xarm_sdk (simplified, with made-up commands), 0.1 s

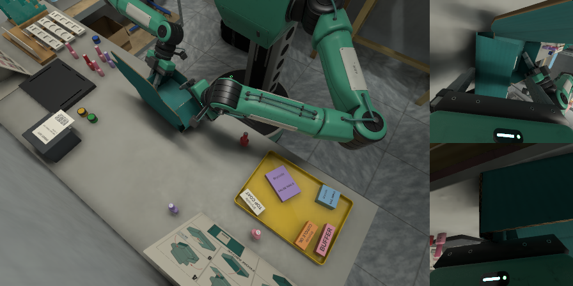R 537 -121 28, 63 -1 -78, 3 100 1, 16. L 525 101 108, -1 -67 -74, -3 -74 67, 110. Base. Camera 832 481 752, -33 -31 -89, -67 74 -1
right.set_servo_cartesian([536.8, -121.0, 28.4, 179.5, 39.1, 177.9])
right.set_gripper_position(126)
left.set_servo_cartesian([525.3, 101.2, 107.6, 138.1, -0.7, -1.9])
left.set_gripper_position(847)
base.move(0.0, 0.0, 0.0)

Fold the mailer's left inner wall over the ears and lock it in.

right.set_servo_cartesian([539.0, -120.3, 19.2, 179.7, 40.5, 177.8])
right.set_gripper_position(124)
left.set_servo_cartesian([525.8, 95.1, 98.4, 130.8, -0.2, -1.9])
left.set_gripper_position(540)
base.move(0.0, -0.1, 0.0)
